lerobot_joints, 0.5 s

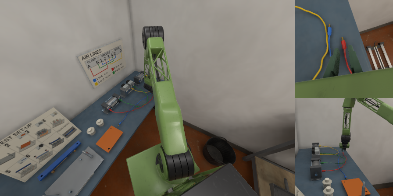R joints 14 56 120 49 -35 -5, 796 -283 40, 32 -52 -79, -85 -53 0, 24. Torso joints 805. Base. Head -23 47. Camera 14 163 877, 63 -27 -73, -39 -92 0
{"j1.pos": 13.5, "j2.pos": 55.6, "j3.pos": 120.0, "j4.pos": 49.0, "j5.pos": -34.6, "j6.pos": -5.3, "grip.pos": 24, "t1.pos": 805.3, "forward.pos": 0.0, "left.pos": 0.0, "turn_left.pos": 0.0, "pan.pos": -23.1, "tilt.pos": 46.7}

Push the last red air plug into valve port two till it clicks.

{"j1.pos": 14.6, "j2.pos": 58.4, "j3.pos": 117.1, "j4.pos": 48.6, "j5.pos": -34.5, "j6.pos": -5.5, "grip.pos": 24, "t1.pos": 805.3, "forward.pos": 0.0, "left.pos": 0.0, "turn_left.pos": 0.0, "pan.pos": -23.1, "tilt.pos": 46.7}
